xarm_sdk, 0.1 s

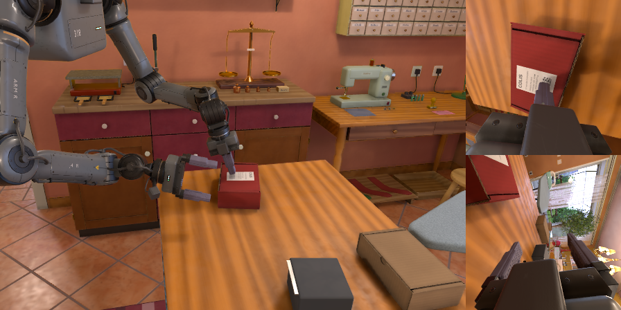R 442 -163 148, 98 3 -18, 18 0 98, 94. L 491 39 85, 31 1 -95, -95 -3 -31, 0. Base. Camera 550 -1025 624, -5 91 -42, 100 6 2
right.set_servo_cartesian([442.2, -163.3, 147.7, 100.3, -0.1, 92.0])
right.set_gripper_position(850)
left.set_servo_cartesian([491.4, 39.5, 84.8, -162.1, -0.1, -88.1])
left.set_gripper_position(0)
base.move(0.0, 0.0, 0.0)

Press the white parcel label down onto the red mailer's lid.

right.set_servo_cartesian([443.0, -162.7, 147.7, 100.2, -0.1, 92.1])
left.set_servo_cartesian([490.7, 40.2, 72.8, -162.1, -0.1, -88.0])
base.move(0.1, 0.1, 0.0)
